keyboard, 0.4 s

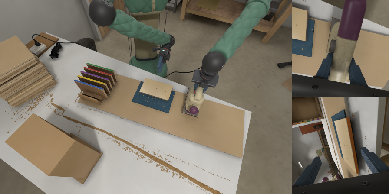R 66 782 663, -33 36 -87, 12 93 33, 90. L 265 678 428, 0 100 0, 94 0 -35, 34. Base. Camera 1669, -3 87 49, 100 3 0

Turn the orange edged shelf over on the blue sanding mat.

R> d3 f24 s52 k2 j1 L> x10
